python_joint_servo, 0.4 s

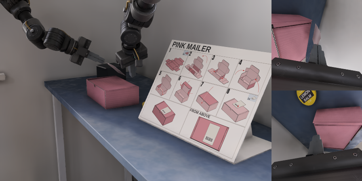R joints 70 22 -108 87 -28 -22 60, 582 -50 127, 38 42 -82, -93 23 -31, 0. L joints 58 35 -120 103 38 -44 -18, 561 133 157, 81 -37 -46, 46 -10 88, 0. Torso joints 932. Base. Camera -247 -1058 406, 62 74 -26, 76 -64 -1
right.servo_j([1.227, 0.383, -1.880, 1.514, -0.481, -0.391, 1.049])
right.gripper.move(0.000)
left.servo_j([1.011, 0.614, -2.091, 1.794, 0.669, -0.762, -0.313])
left.gripper.move(0.000)
torso.move(0.932)
base.move(0.000, 0.000, 0.000)

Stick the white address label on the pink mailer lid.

right.servo_j([1.226, 0.381, -1.880, 1.514, -0.482, -0.393, 1.050])
left.servo_j([0.920, 0.464, -2.100, 1.854, 0.890, -0.892, -0.561])
